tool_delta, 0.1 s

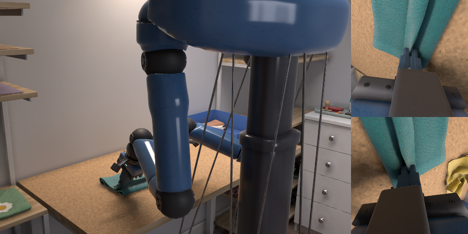R -28 579 1375, -33 88 35, -61 -48 63, 5. L -184 579 1227, -34 88 34, 61 48 -63, 4. Base. Camera 615, 0 26 97, 100 -1 0

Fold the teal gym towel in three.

R500498497498500499525 L501502497502500500526 B500500500
